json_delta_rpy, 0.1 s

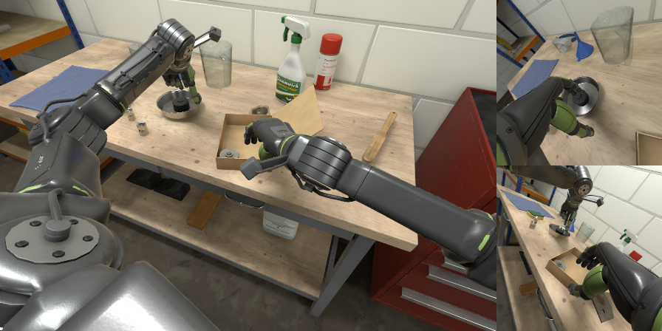R 423 299 116, 12 45 -89, 52 74 44, 46, tips 15 16 124, 21 78 125, 4 77 125, -12 78 122, -28 79 109. L 525 622 107, 14 -4 -99, -34 -94 -1, 82, tips 15 2 125, 24 -95 125, 7 -96 126, -10 -41 65, -22 -40 57. Camera 87 54 506, 55 43 -72, 62 -79 0

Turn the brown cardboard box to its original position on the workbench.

{"right": {"position": {"x": -12.6, "y": -14.4, "z": 6.2}}, "left": {"position": {"x": -3.5, "y": -22.8, "z": -0.3}, "rotation": {"roll": 0.2, "pitch": 1.1, "yaw": -2.2}}}
